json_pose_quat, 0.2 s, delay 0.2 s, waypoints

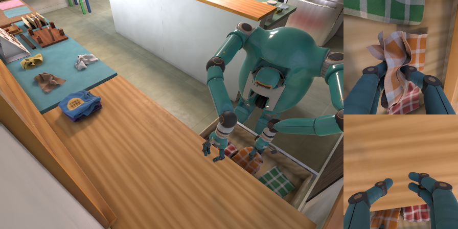R 612 -9 889, 25 -4 -97, -20 -98 -1, 29, tips 0 -24 146, 12 23 147, -12 22 147. L 390 139 745, 35 -6 -93, 90 -26 36, 0, tips 0 6 146, 12 -6 148, -12 -6 148. Base. Camera 1125 181 1761, -51 -44 -74, -65 76 0
{"right": {"position": [0.612, -0.009, 0.889], "rotation": [0.007, 0.987, -0.101, 0.126], "gripper": 0.029, "thumb": [0.000, -0.024, 0.146], "index": [0.012, 0.023, 0.147], "middle": [-0.012, 0.022, 0.147]}, "left": {"position": [0.390, 0.139, 0.745], "rotation": [0.134, 0.784, 0.593, 0.123], "gripper": 0.000, "thumb": [0.000, 0.006, 0.146], "index": [0.012, -0.006, 0.148], "middle": [-0.012, -0.006, 0.148]}, "base": [0.000, 0.000, 0.000]}

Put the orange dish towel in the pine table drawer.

{"right": {"rotation": [0.005, 0.987, -0.101, 0.125], "gripper": 0.030, "index": [0.012, 0.022, 0.147]}, "left": {"position": [0.386, 0.140, 0.741], "rotation": [0.134, 0.785, 0.593, 0.122], "thumb": [0.000, -0.025, 0.125], "index": [0.012, 0.020, 0.132], "middle": [-0.012, 0.020, 0.133]}}
